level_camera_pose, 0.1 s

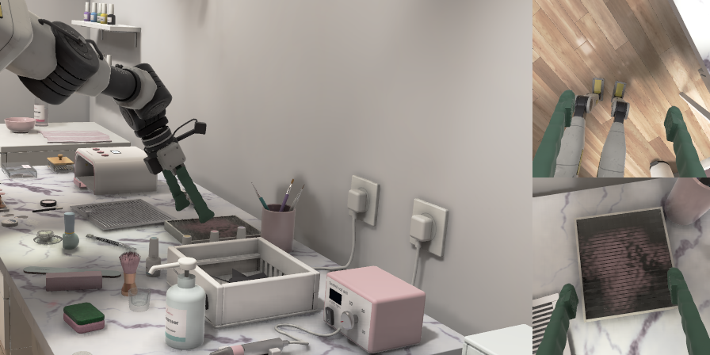R -133 430 1555, 44 88 15, 46 -8 -89, 124. L -684 260 1268, 0 100 0, 96 0 -28, 124. Camera 490, 1 22 98, 100 -6 0
R467608639544588515546492411124 L329565567500600500596500472124

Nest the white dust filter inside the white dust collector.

R469612642544588516545493411124
